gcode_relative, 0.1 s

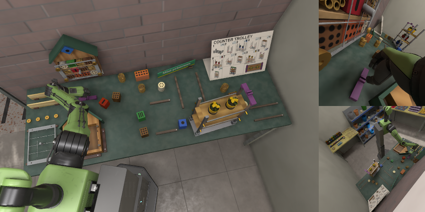R 317 -591 92, -10 -15 -98, -93 -34 15, 31, tips 15 24 124, 24 70 125, 7 70 125, -10 40 66. Base. Camera -276 -50 1381, 6 -38 -92, -99 -14 -1

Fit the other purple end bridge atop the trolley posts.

G91 G1 X-0.2 Y-1.0 Z-9.6 A0.3 B-0.7 C-0.3 S31.2
